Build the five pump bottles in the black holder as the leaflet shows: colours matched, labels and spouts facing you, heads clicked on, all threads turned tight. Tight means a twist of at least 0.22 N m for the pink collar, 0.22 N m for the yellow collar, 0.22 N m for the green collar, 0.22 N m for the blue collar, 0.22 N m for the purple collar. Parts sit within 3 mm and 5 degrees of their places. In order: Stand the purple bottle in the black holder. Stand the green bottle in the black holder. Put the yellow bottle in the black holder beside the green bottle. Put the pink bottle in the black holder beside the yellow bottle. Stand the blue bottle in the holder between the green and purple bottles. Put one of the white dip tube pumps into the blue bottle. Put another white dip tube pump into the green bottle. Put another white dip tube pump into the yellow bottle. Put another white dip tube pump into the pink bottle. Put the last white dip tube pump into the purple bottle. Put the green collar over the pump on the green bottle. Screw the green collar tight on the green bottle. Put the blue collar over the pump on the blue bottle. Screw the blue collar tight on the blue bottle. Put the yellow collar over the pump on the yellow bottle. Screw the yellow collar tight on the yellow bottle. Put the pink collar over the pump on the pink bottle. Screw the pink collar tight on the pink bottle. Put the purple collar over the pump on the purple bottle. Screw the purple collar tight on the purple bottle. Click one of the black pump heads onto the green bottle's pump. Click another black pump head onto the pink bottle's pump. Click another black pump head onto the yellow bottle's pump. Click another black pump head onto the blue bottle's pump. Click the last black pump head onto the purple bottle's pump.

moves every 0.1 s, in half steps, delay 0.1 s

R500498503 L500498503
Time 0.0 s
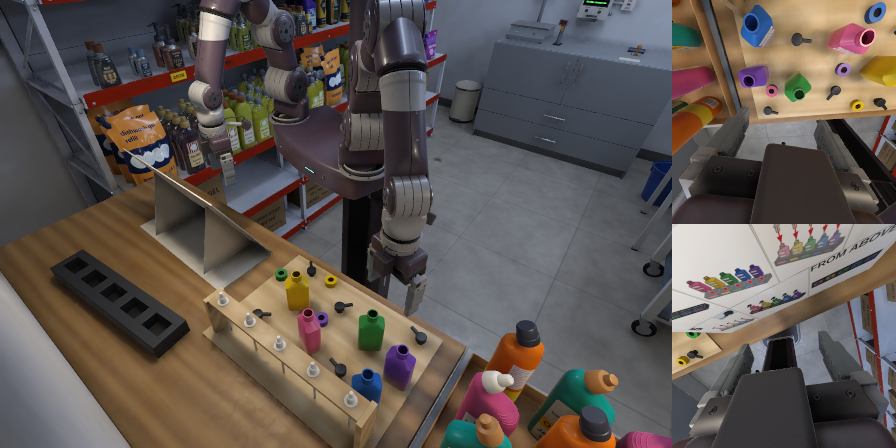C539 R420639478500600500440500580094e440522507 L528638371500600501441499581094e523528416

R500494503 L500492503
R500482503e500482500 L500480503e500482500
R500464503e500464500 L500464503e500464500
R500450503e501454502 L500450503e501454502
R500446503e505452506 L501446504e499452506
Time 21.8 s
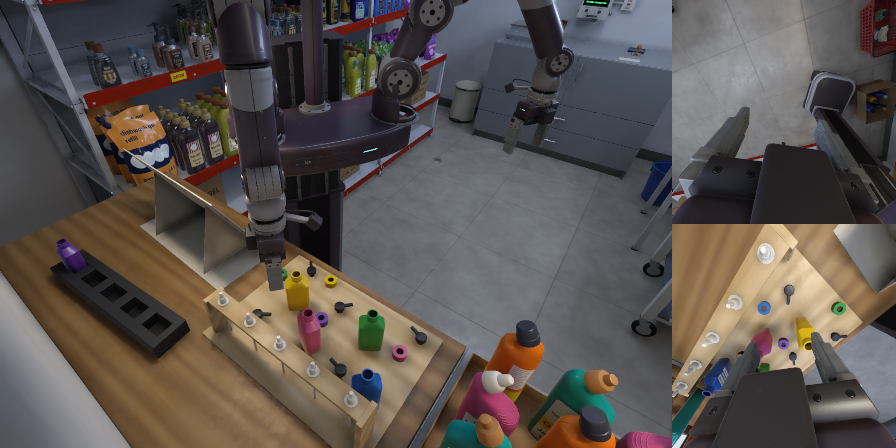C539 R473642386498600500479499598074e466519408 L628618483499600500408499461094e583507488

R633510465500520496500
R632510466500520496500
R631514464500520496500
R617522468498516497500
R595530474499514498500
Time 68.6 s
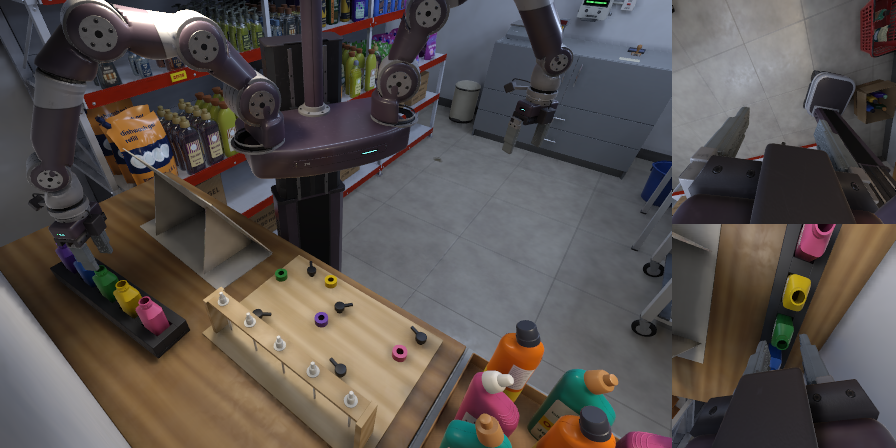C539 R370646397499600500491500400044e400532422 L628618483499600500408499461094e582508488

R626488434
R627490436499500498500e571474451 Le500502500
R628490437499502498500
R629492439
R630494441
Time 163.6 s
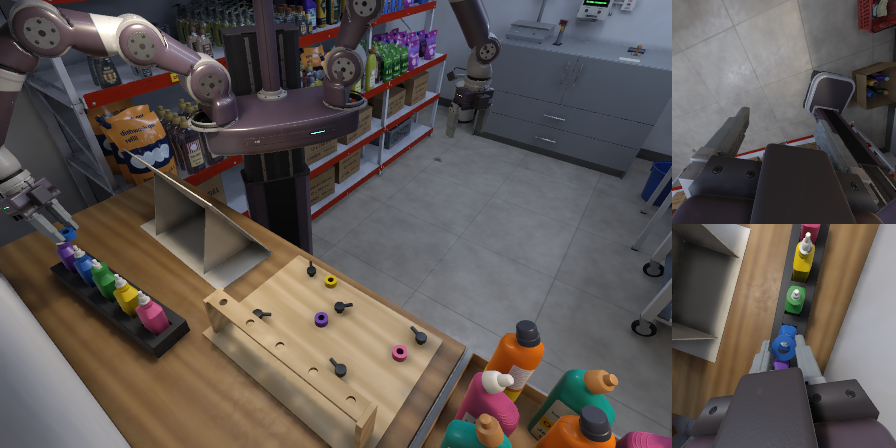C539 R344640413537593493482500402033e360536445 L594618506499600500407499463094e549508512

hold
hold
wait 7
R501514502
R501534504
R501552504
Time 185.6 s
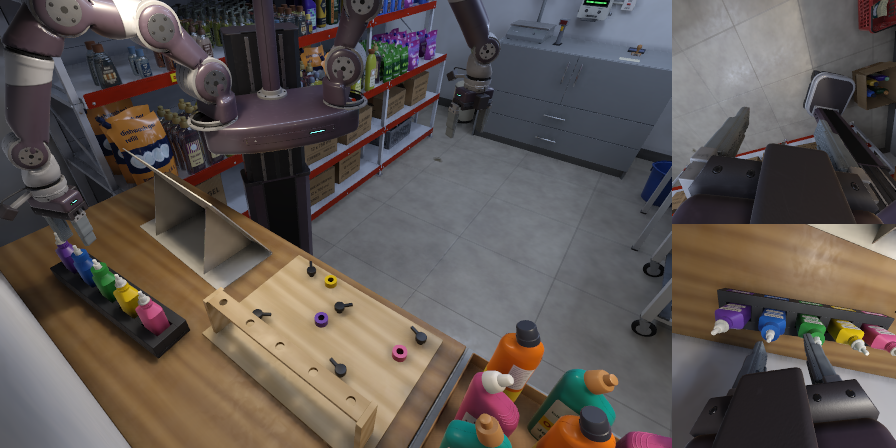C539 R352642411500600500599500487054e377526439 L594618506499600500407499463094e549508512

R609510488500386500500
R609512488501386497500
R611514487501386497500
R612514489501386497500
R613516491501386497500
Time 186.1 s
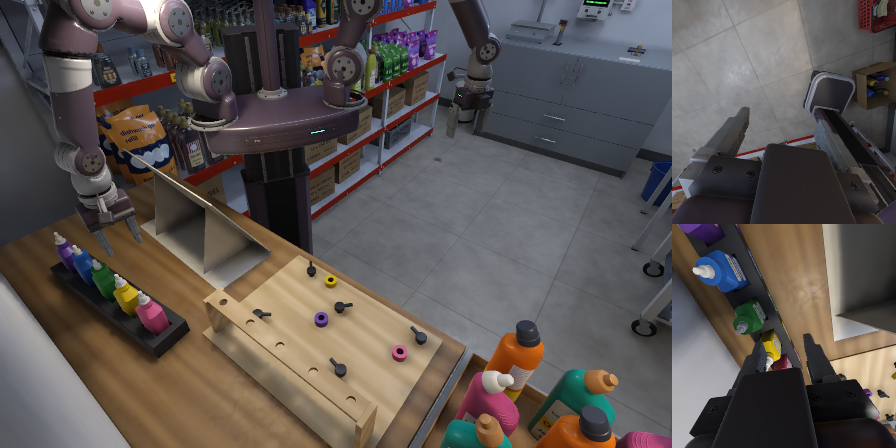C539 R381645408499600500563500578054e393523433 L594618506499600500407499463094e549508512

R616516491499386496500
R617516493499388496500
R619516492501388497500
R620518493501386497500
R623520494501386497500
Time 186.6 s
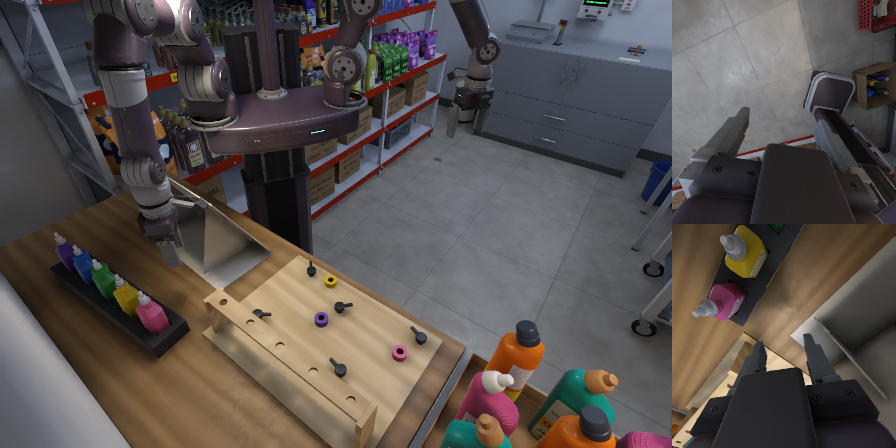C539 R411649406499600501466499594054e413525427 L594618506499600501407499463094e549508512

R626520499501388497500
R630522506501390497500
R634526515499394496500
R635530524499400496500
R634530530501404497500
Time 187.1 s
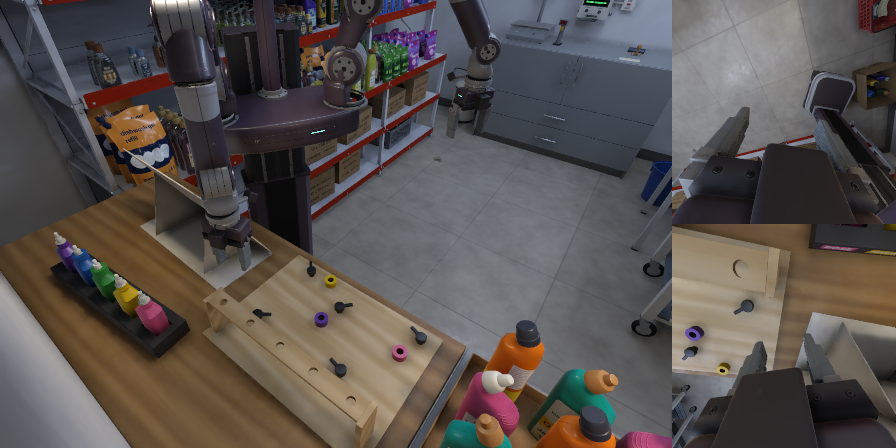C539 R445655406499600500402499521054e438530425 L595618506499600501407499463094e549508512

R633530532501406497500
R633530535501408497500
R632532533501410497500
R629536533502414496500
R611542530502426496500
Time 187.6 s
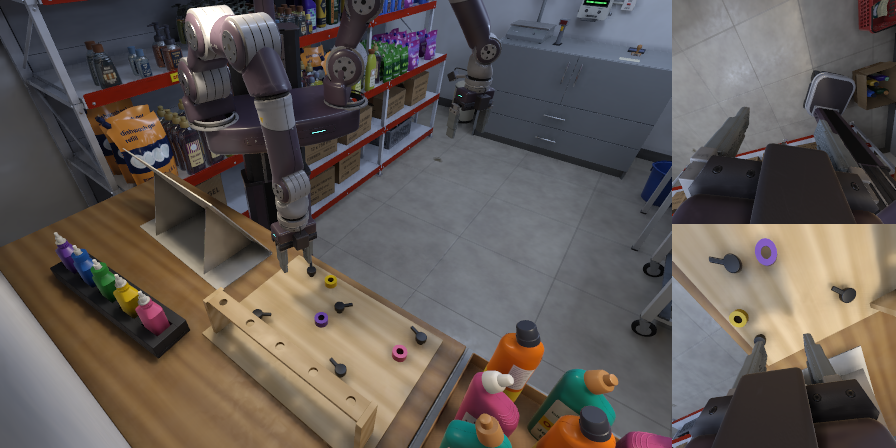C539 R480663415498600499419498441054e463540433 L595618506499600500407499463094e549508512

R587548524501440497500
R550548515501464497500
R520544506501484497500
R504528502
hold
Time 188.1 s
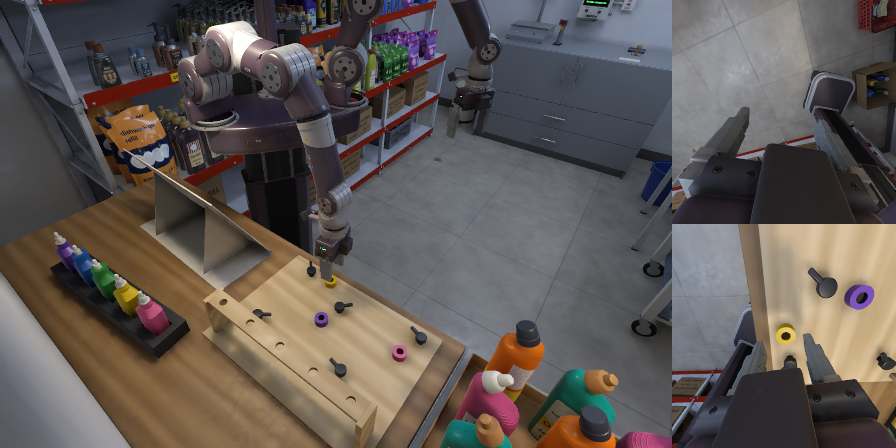C539 R500675420499600500453500412054e476554437 L595618506499600500407499463094e549508512

hold
hold
hold
hold
hold
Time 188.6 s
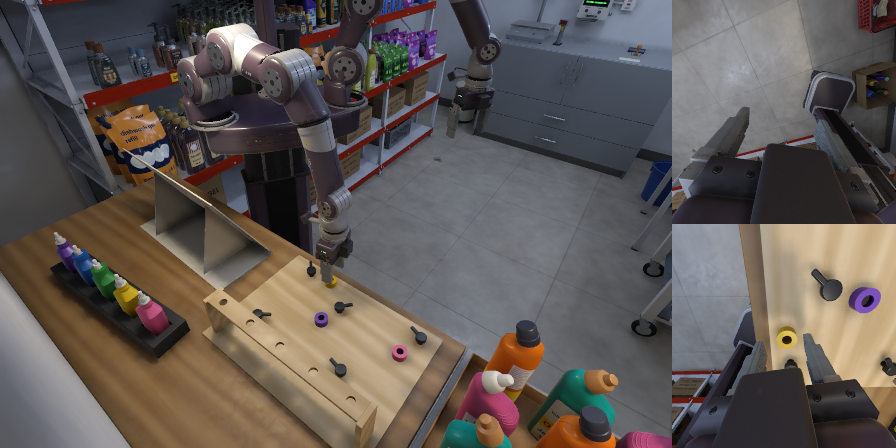C539 R500676420499600500453500412054e476555437 L595618506499600500407499463094e549508512

hold
hold
R496498501
R494498502
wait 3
R493518500
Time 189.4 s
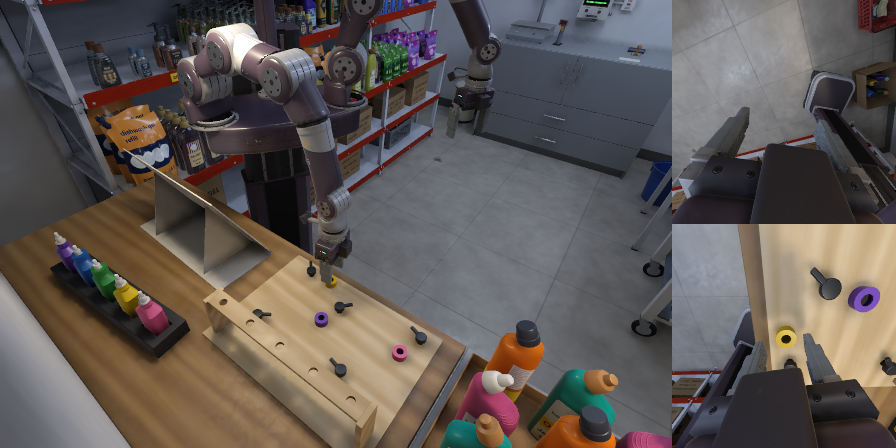C539 R499676420499600500453500412054e476555437 L595618506499600500407499463094e549508512

R490538499499500498500
R491544501
R494536502
R496520501
hold
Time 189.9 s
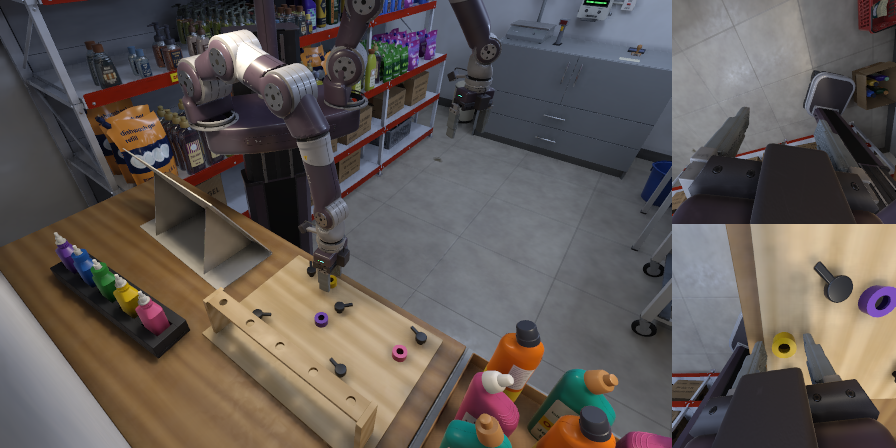C539 R498685420500600500453500412054e476563436 L595618506499600500407499463094e549508512

R498500501
hold
R498498501
hold
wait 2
R498498501500500500460
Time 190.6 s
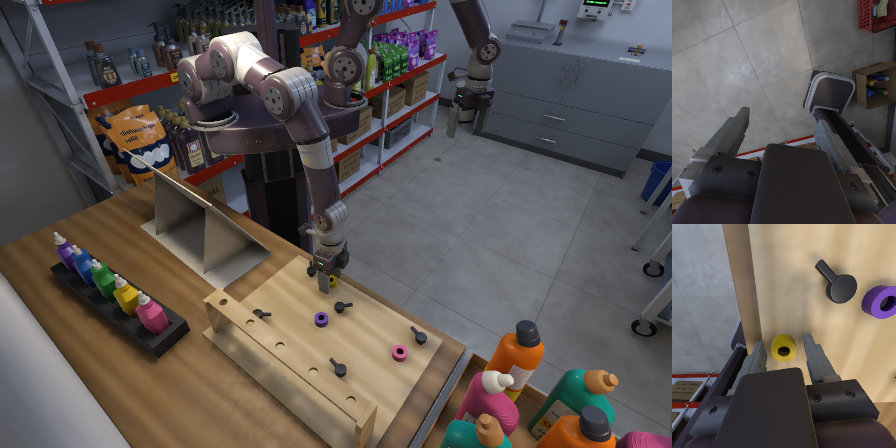C539 R498685420500600500453500412054e476563436 L595618506499600500407499463094e549508512

R498498501500500500460
R498498501500498500460
R496500501500500500490
R496486501500500500490
R496464501500500500490
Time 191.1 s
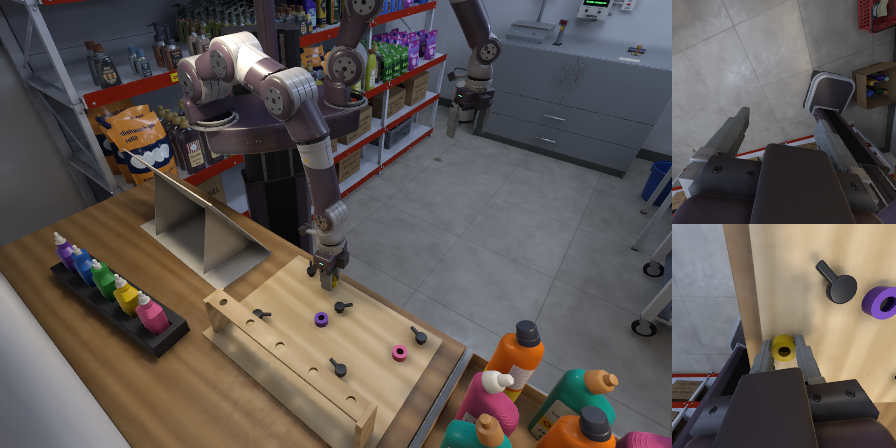C539 R498685420500600500453500412032e476563436 L595618506499600500407499463094e549508512

R481444496500494500500
R452434488500486500500
R422432479500476500500
R399436473501468502500
R385442467501464502500
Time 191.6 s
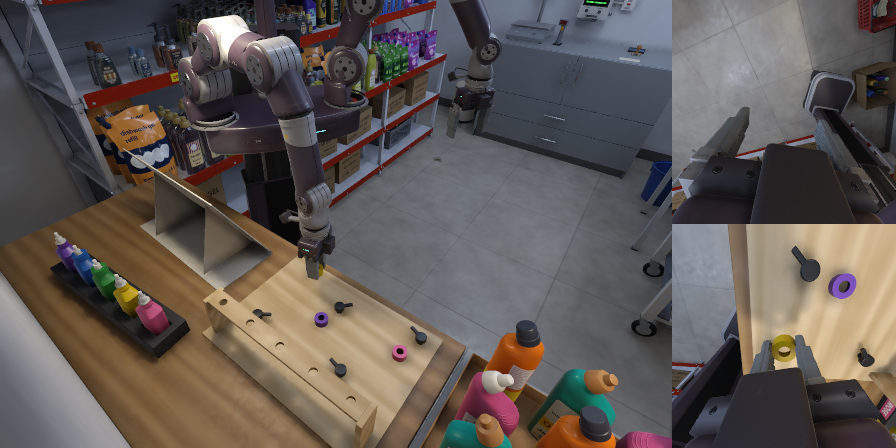C539 R487670416501600499465500406032e470549434 L595618506499600500407499463094e549508512

R382444465501462502500
R379448469501460502500
R379450469499460503500e414448475 Le500502500
R378452470499460503500
R375454474501460502500
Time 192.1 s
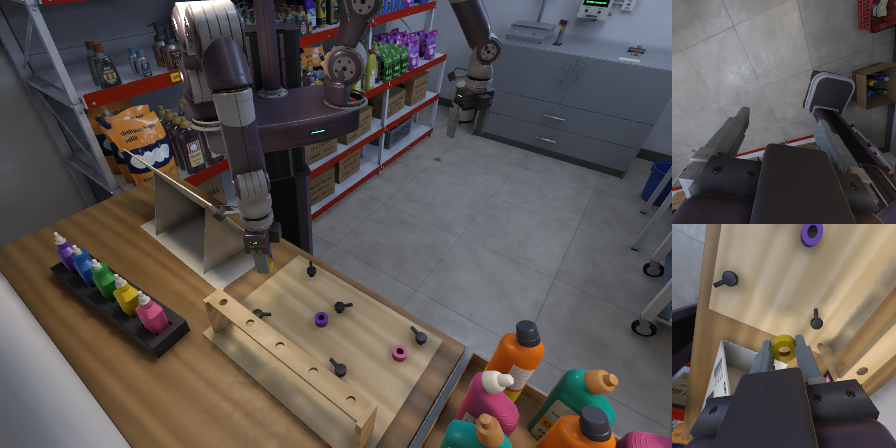C539 R456656407501600500500500400032e448533427 L595618506499600500407499463094e549508512

R374456475501460502500
R373458473499460503500
R371460474499458503500
R373462473499456503500
R374464475501456502500
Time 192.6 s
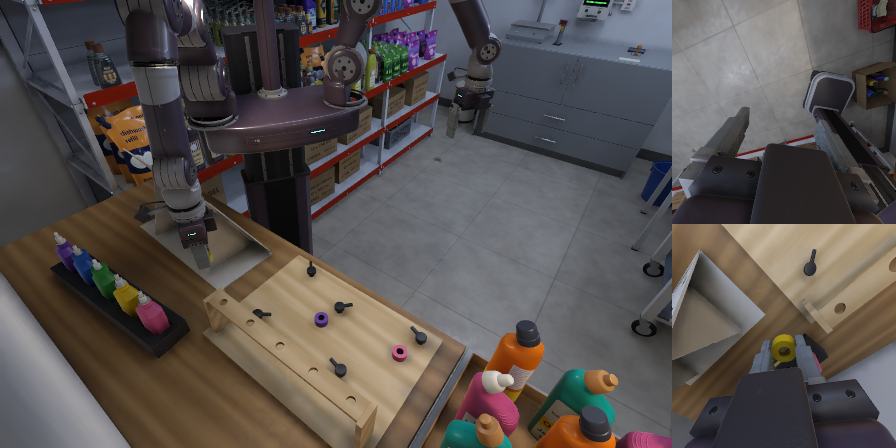C539 R424645399501600500537500407032e423524426 L595618506499600500407499463094e549508512

R371466474501456502500
R371468474498454501500
R371470474498454501500
R383480478499458503500
R403496482499466503500
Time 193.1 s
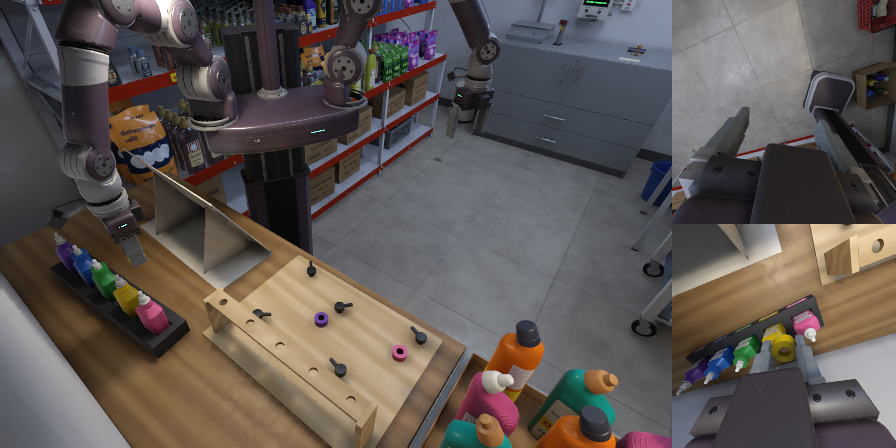C539 R391636392501600500571499429032e403521429 L594618506499600500407499463094e549508512

R433514489499476503500
R465528494499486503500
R489528498
R497514499
hold
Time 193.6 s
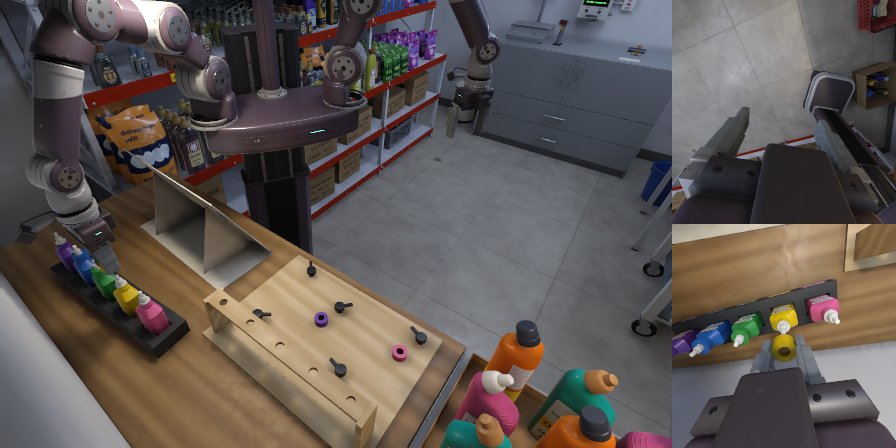C539 R380641389500600500581500441032e394526427 L594618505499600500407499463094e549508512

hold
hold
hold
R501500502
hold
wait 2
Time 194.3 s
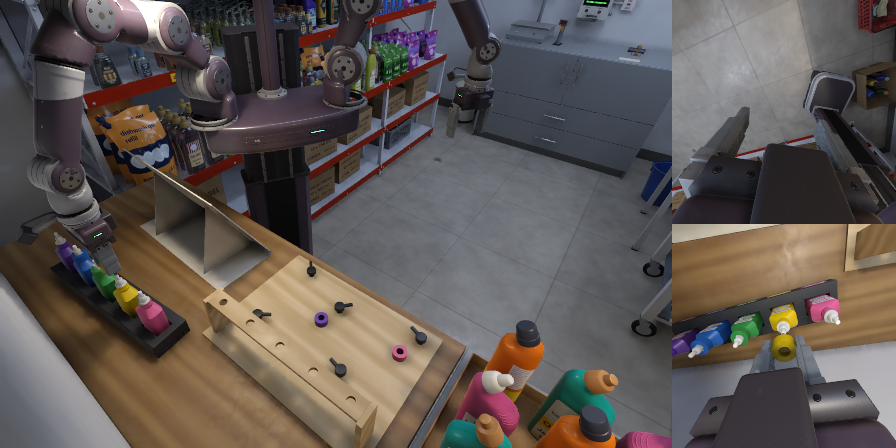C539 R380641389500600500581500441032e394527426 L594618506499600500407499463094e549508512

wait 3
R501516504
R501534504
R501550504
R501556504
R499548503
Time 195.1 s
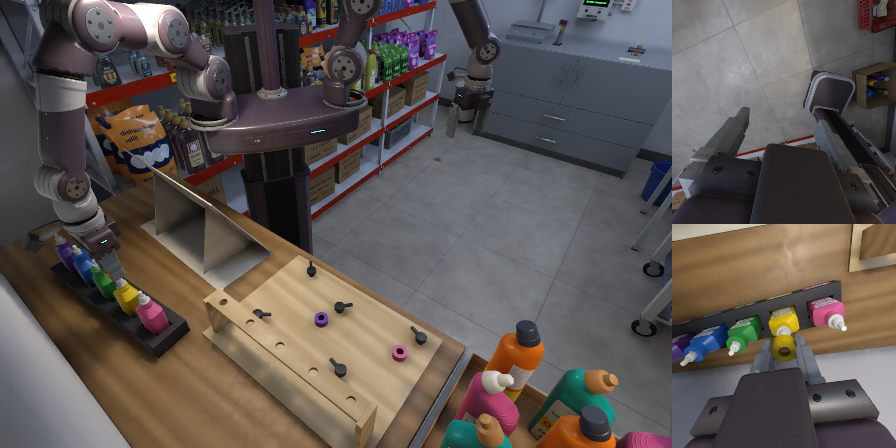C539 R380648390500600501581500441032e393531424 L594618506499600500407499463094e549508512

R500532500
R501518502
R499512503499508498500
R499510503500546500500
R499508503500588500500
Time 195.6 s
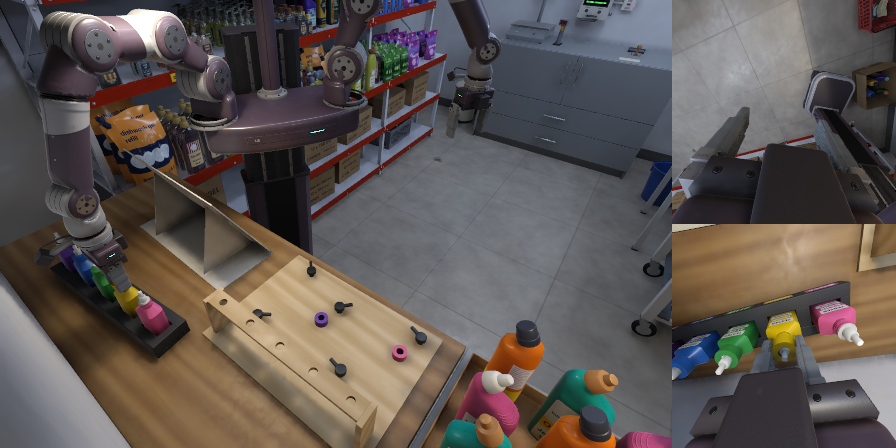C539 R380656390500600500579500439032e392537421 L594618506499600500407499463094e549508512

R498506501501608502500
R499502503500612500500
R499502503500612500500
R501502504502614499500
R499502503502614499500
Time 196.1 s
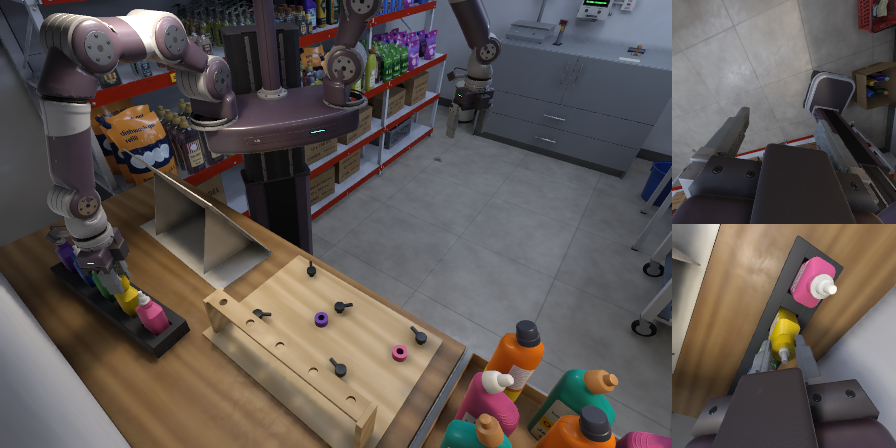C539 R380657390500600499500499400032e392538421 L594618506499600500407499463094e549508512

R501502502500612500500
R501502502500612500500
R501502502500612500500
R500502500500614500500
R500504500500614500500
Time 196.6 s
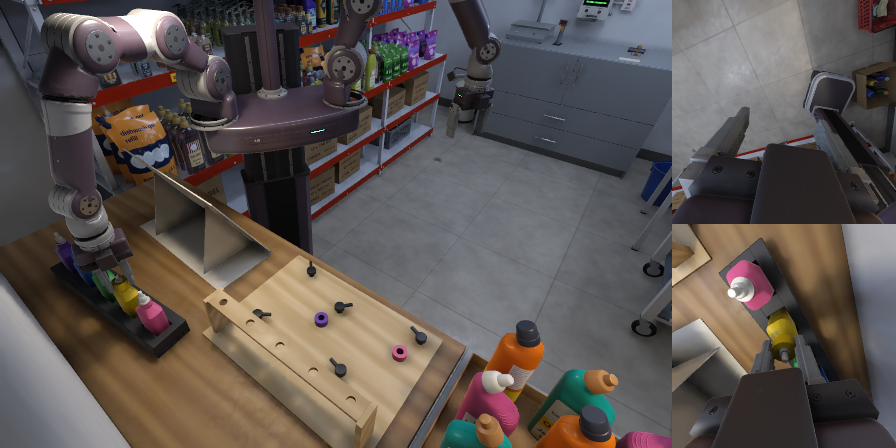C539 R380657390499600499414499449032e392538421 L594618506499600500407499463094e549508512

R500504500499612498500
R500504500499612498500
R498504501500614500500
R498504501500614500500
R499504498500612500500
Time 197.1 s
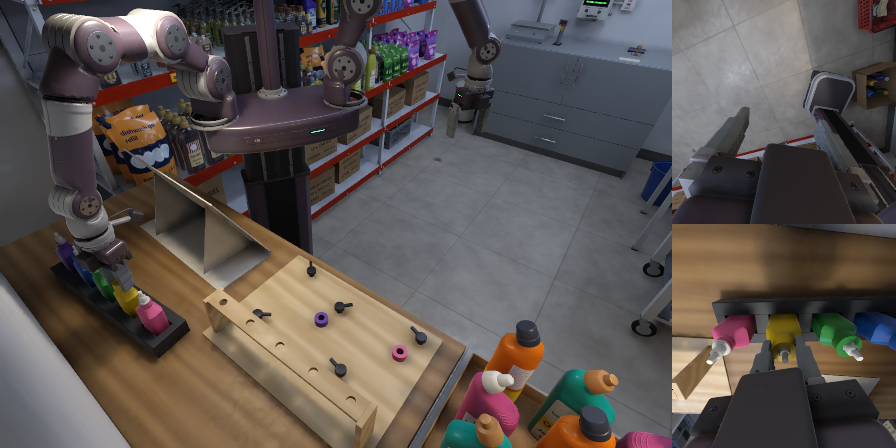C539 R381657390499600500412499548032e392538421 L595618506499600500407499463094e549508512

R499504498500612500500
R497504499498614501500
R497504499498614501500
R497504499498612501500
R498506501500612500500
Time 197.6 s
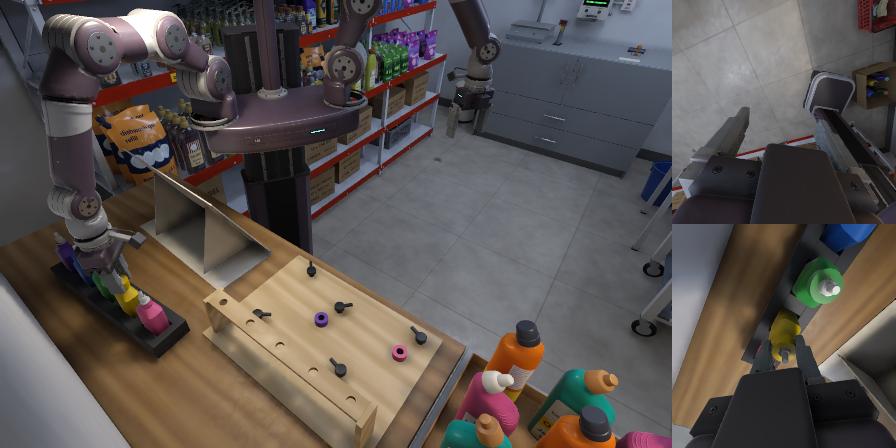C539 R381657390500600500497500600032e392538421 L595618506499600500407499463094e549508512

R497506502500614500500
R497506502501614502500
R497506502501612502500
R498506501501612502500
R497506502501614502500
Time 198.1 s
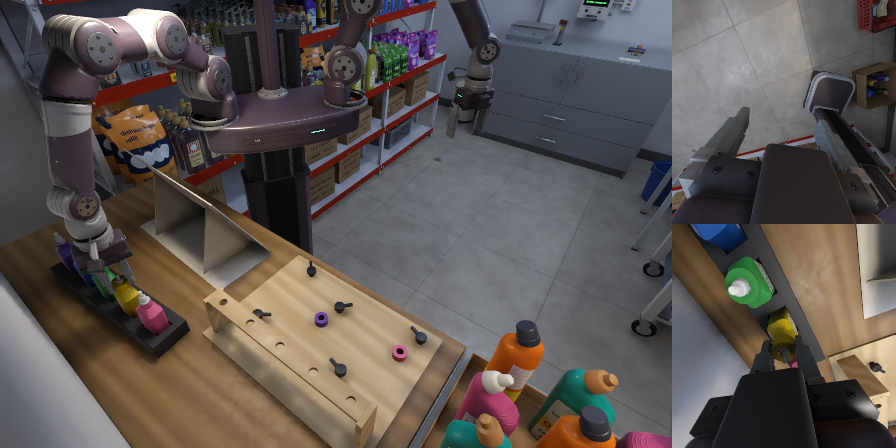C539 R381657390501600500584499554032e392538421 L595618506499600500407499463094e549508512

R497506502501606502500
R497506502501566502500
R498506504500526500500
hold
hold
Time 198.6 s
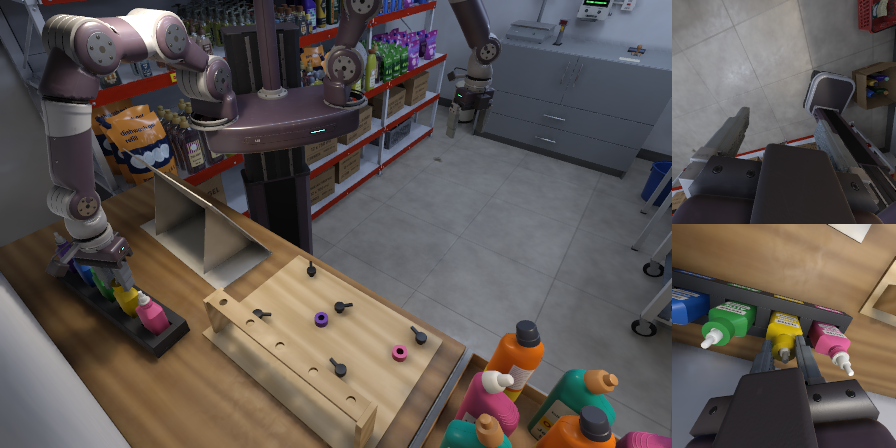C539 R380657390500600499599500486032e392538421 L595618506499600500407499463094e549508512

R499504503503452501513
R499500503503406501500
R499498503502388499500
R498498501502386499500
R497498502500386500500
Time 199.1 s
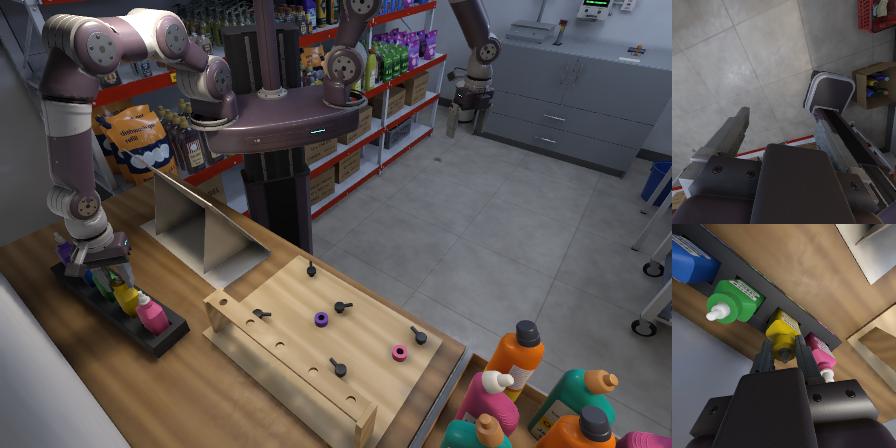C539 R380657390500600500593500538032e392538421 L594618506499600500407499463094e549508512

R499496503500388500500
R499496503500388500500
R499498503499388498500
R498500501499388498500
R498498501500388500500
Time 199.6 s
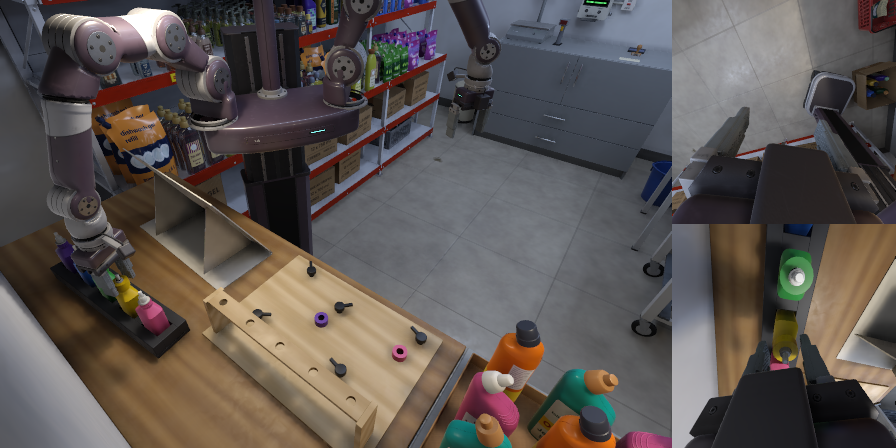C539 R380656390500600500514500599045e392538421 L594618506499600500407499463094e549508512

R500498500500388500500
R501498502500388500500
R499498503500388500500
R499498503500388500500
R499500503502388499500
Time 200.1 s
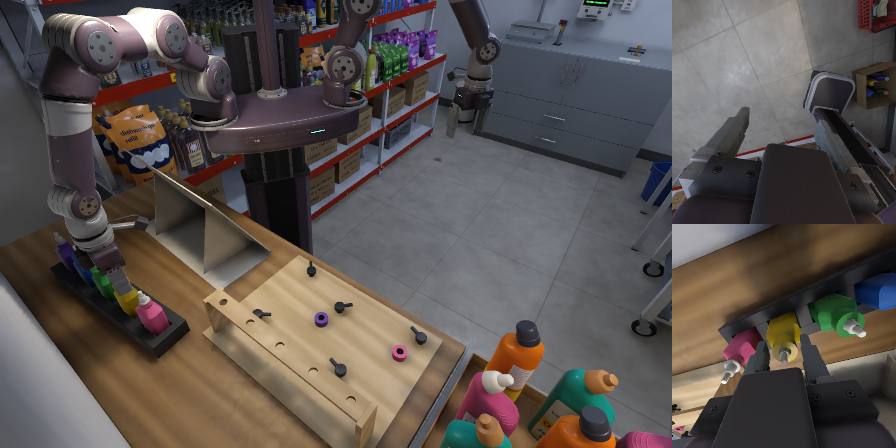C539 R380656390499600500422500563045e392538422 L594618506499600500407499463094e549508512

R498500501502388499500
R498498501500388500500
R498498501499386498500
R501498502499388498500
R501498502500388500500
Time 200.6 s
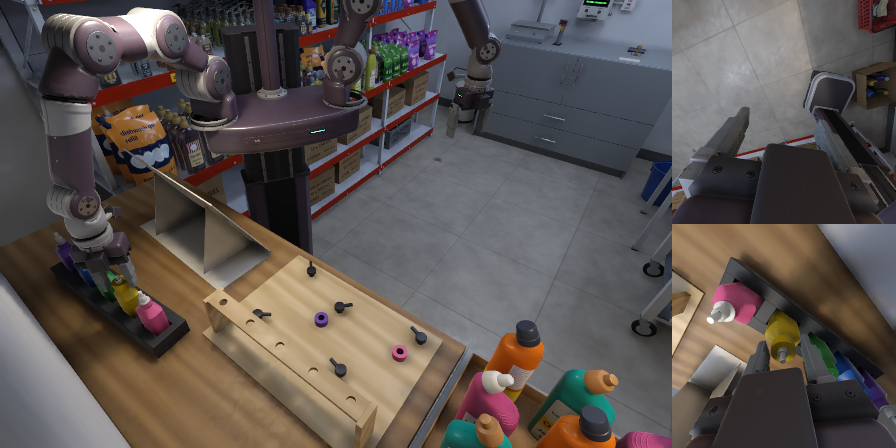C539 R380656390500600500406500465045e392538422 L594618506499600500407499463094e549508512

R499498503500388500500
R498500501500388500500
R498500501499388498500
R501498502499388498500
R499498503500388500500
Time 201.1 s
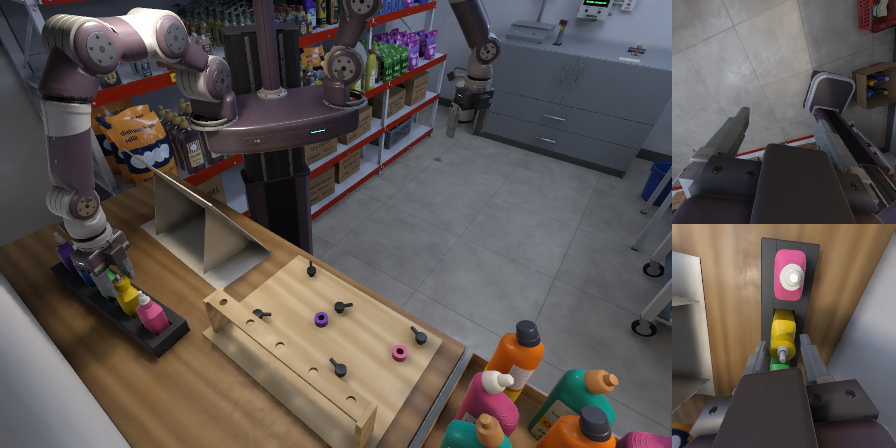C539 R380657390500600500482500402045e392538422 L594618506499600500407499463094e549508512

R499498503500386500500
R499498503499388498500
R501500502499396498500
R499500503500434500500
R499498503500474500500
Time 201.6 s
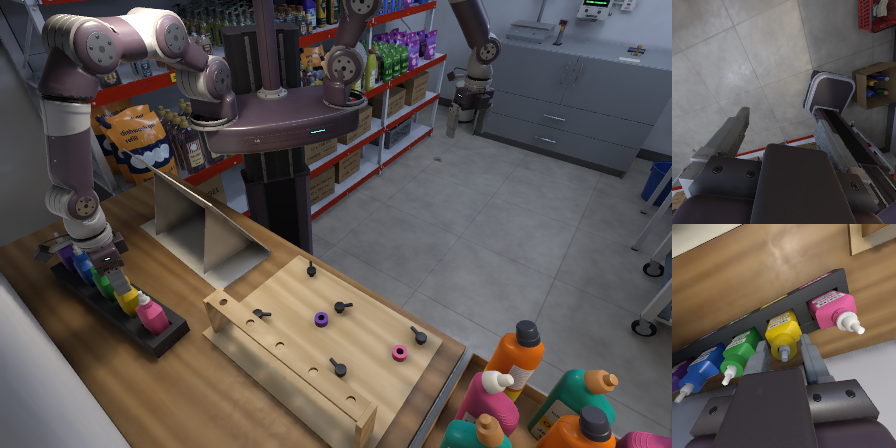C539 R380657390501600500574500433045e392538422 L594618506499600500407499463094e549508512

hold
hold
R499500503498548501480
R501500502498594501500
R500500500500612500500
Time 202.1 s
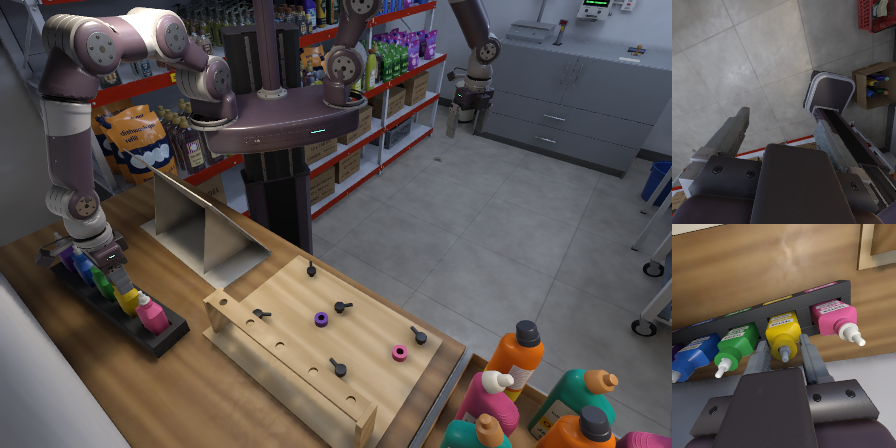C539 R380657390500600500573500432032e392538422 L594618506499600500407499463094e549508512

R500500500500612500500
R500500500500612500500
R500500500500614500490
R500500500498614501500
R500500500498612501500
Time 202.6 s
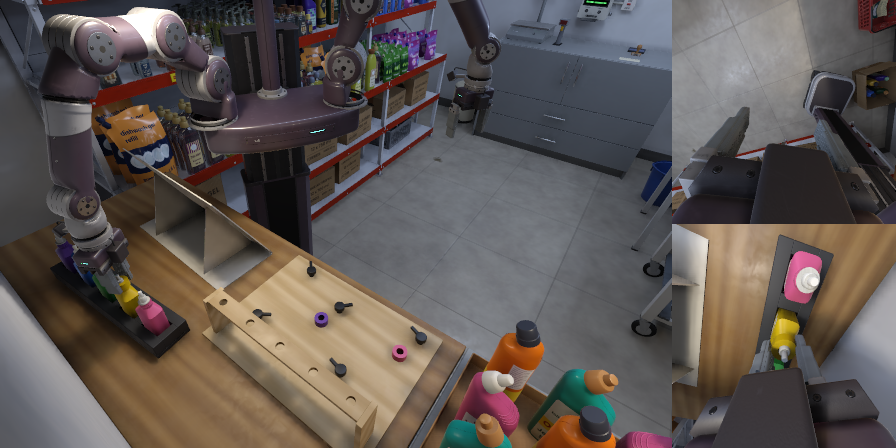C539 R380657390500600500479500402033e392538422 L594618506499600500407499463094e549508512

R500500500500612500500
R497500499500612500500
R498500501500612500500
R498500501498614501500
R498500501499614503500
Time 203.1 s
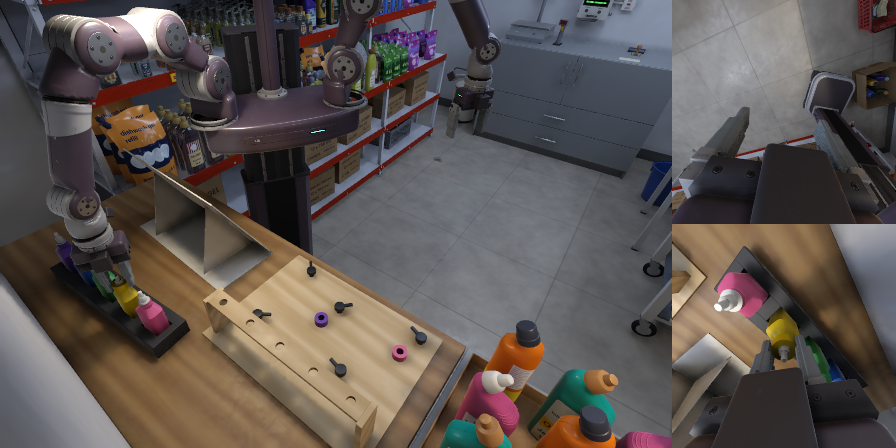C539 R380657390500600500402500478033e392538422 L594618506499600500407499463094e549508512

R498500501501612502500
R498500501500612500500
R498500501500612500500
R498500501500612500500
R500500500501612502500
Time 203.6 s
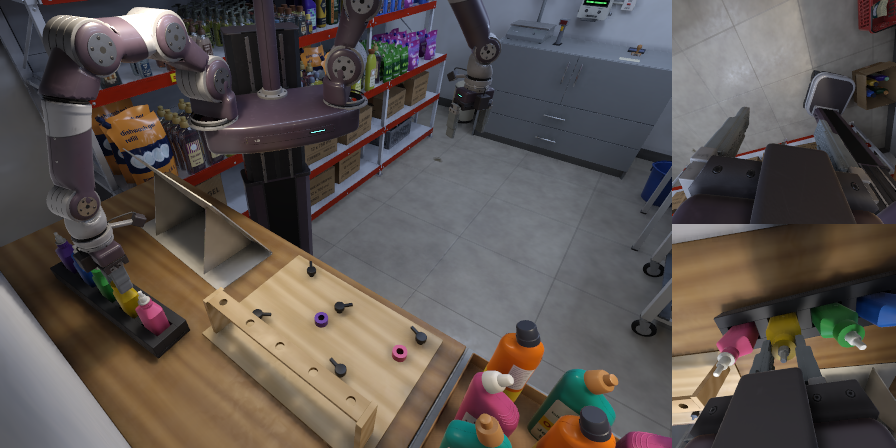C539 R380657390500600500424500565033e392539422 L594618506499600500407499463094e549508512

R501500502499612503500
R499500503498612501500
R499500503500614500500
R498500501500614500500
R498500501500612500500
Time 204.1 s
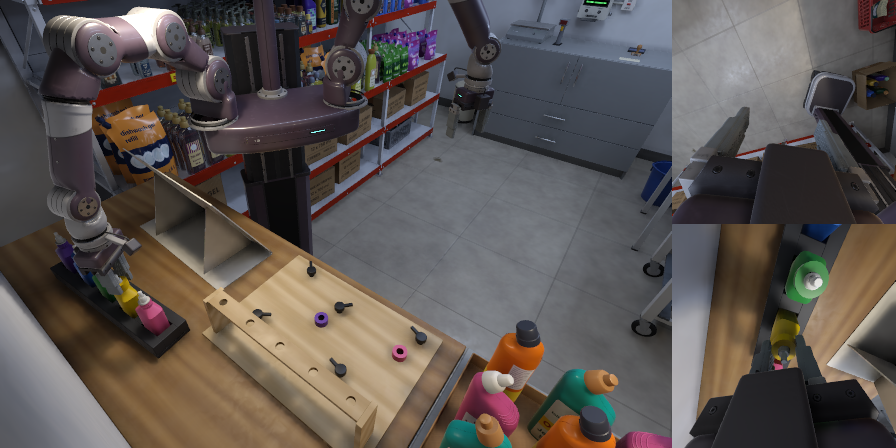C539 R380657390500600500517500598033e392539422 L594618506499600500407499463094e549508512

R499500503500612500500
R501500502500612500500
R501500502500612500500
R501500502500612500500
R501500502500606500500
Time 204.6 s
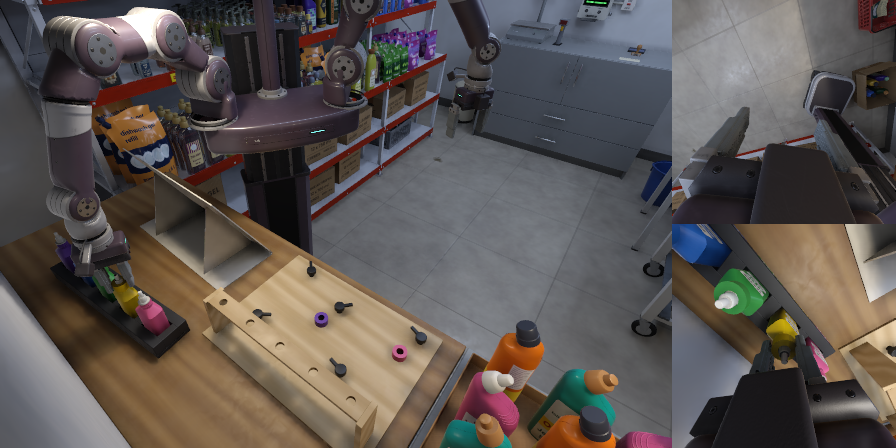C539 R380657390500600500593500536033e392539422 L594618506499600500407499463094e549508512

R501500502500568500500
hold
hold
hold
R498498501499454498512
